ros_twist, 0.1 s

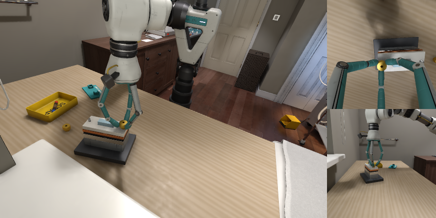R 711 -32 894, -1 0 -100, -35 -94 0, 20, tips 0 -15 199, 14 9 199, -15 8 199. Base. Camera 1042 172 1214, -80 -22 -55, -35 93 14

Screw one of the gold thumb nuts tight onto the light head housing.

twist: {linear: {x: -0.006, y: 0.002, z: 0.002}, angular: {x: -0.05, y: 0.00, z: 0.93}}
gripper: {position: 0.022}
thumb: {thumb_x: 0.000, thumb_y: 0.000, thumb_z: 0.000}
index: {index_x: 0.002, index_y: 0.012, index_z: 0.002}
middle: {middle_x: -0.005, middle_y: 0.011, middle_z: 0.003}
cmd_vel: {linear: {x: 0.000, y: 0.000}, angular: {z: 0.00}}
